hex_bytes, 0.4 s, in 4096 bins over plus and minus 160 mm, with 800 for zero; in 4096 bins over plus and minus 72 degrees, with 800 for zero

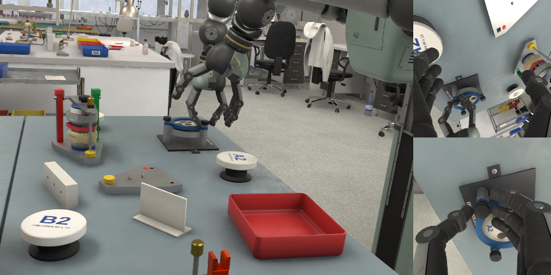R 19 296 1226, -1 100 0, -99 -1 -15, 22, tips 0 -21 145, 23 20 147, 0 19 147, -23 20 147. L 10 207 997, -38 91 18, -92 -36 -13, 109, tips 0 64 145, 23 -63 146, 0 -63 146, -23 -63 146. Base. Camera 1241, 2 27 96, 100 -8 0

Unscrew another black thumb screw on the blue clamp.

8027F980080280650BFB28008967C08007C17E18007B87DF8007BA7E180080080080080080022C800800800800800800800800800800800800800800800
